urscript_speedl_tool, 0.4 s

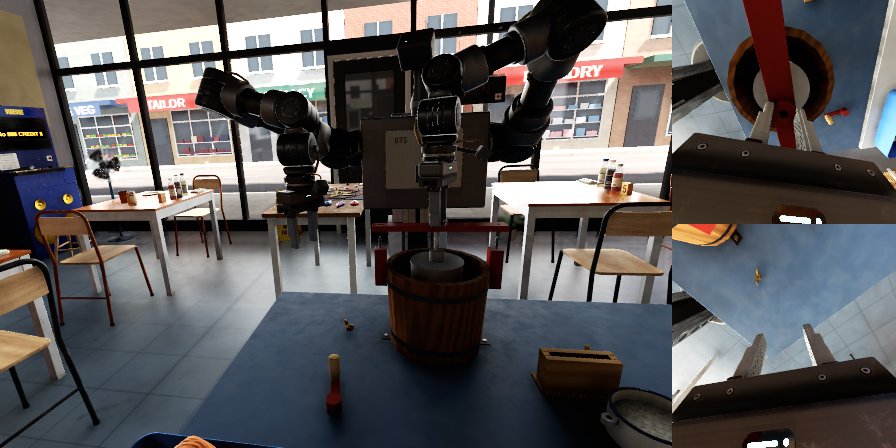R -88 240 764, 0 100 0, -62 0 -78, 52. L 207 188 700, 0 100 -4, -55 -4 -84, 29. Base. Camera 482, -1 26 97, 100 5 0

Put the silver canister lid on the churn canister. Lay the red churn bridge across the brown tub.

speedl(in_tool([0.000, 0.000, 0.000, 0.00, 0.00, 0.00]), a=5) # right
rq_move(134) # right
speedl(in_tool([-0.001, -0.002, 0.055, 0.00, 0.00, 0.00]), a=5) # left
rq_move(254) # left
set_base([0.000, 0.000, 0.000])
